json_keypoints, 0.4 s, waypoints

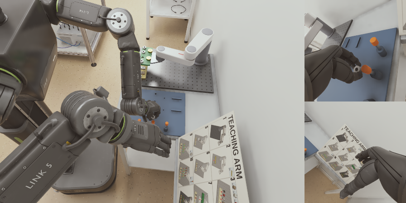R 443 -303 355, 0 0 -100, 100 0 0, 81, tips 13 -10 103, 18 89 104, 3 90 105, -11 90 102, -24 88 86. L 484 -50 50, 0 0 -100, -76 -64 0, 12, tips 12 -27 104, 21 -50 105, 5 -52 105, -8 -33 50, -17 -33 45. Base. Camera 439 -487 807, 5 57 -82, 100 -5 2
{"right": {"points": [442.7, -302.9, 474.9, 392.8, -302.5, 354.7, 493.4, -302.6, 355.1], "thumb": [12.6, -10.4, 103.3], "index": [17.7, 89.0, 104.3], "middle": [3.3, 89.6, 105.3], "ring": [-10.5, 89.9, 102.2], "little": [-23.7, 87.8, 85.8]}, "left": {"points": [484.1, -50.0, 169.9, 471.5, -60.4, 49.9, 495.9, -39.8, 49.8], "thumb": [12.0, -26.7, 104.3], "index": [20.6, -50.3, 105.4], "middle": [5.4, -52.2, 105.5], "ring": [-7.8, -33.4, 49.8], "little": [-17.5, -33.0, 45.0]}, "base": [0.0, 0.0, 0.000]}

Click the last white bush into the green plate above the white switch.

{"right": {"points": [442.9, -302.2, 474.7, 393.0, -301.9, 354.5, 493.6, -302.1, 354.8], "thumb": [12.5, -10.3, 103.3]}, "left": {"points": [516.2, 50.8, 207.2, 507.7, 44.9, 87.3, 523.7, 56.9, 87.2], "thumb": [14.0, -36.7, 101.4], "index": [19.7, -46.2, 104.2], "middle": [5.0, -48.2, 104.2], "ring": [-8.8, -34.4, 48.0], "little": [-17.4, -34.0, 44.3]}, "base": [-0.1, 0.1, 0.000]}
